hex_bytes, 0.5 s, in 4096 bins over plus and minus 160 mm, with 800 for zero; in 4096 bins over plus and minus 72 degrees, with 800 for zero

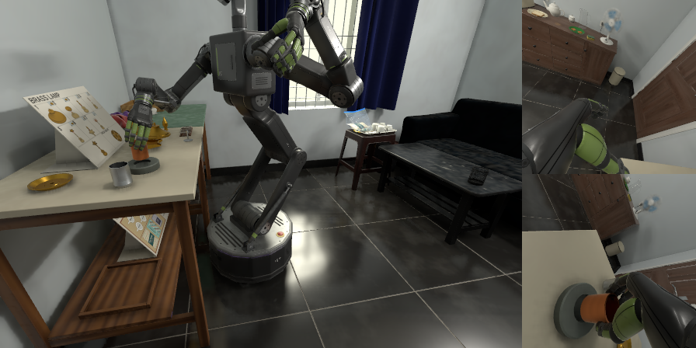R -443 266 837, -37 91 -19, 46 0 -89, 48, tips 15 16 124, 21 80 126, 5 79 126, -13 73 122, -28 75 109. L 11 -20 677, -79 57 -21, -45 -30 84, 96, tips 15 12 123, 21 -106 124, 4 -106 125, -13 -107 122, -28 -104 102. Base. Camera 1142, 0 42 91, 100 1 0

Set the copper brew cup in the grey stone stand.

82080086D7FE81D801A83800800800800800800800800800800800800800800800800800800800800800000800800800800800800800800800800800800800800800800800800
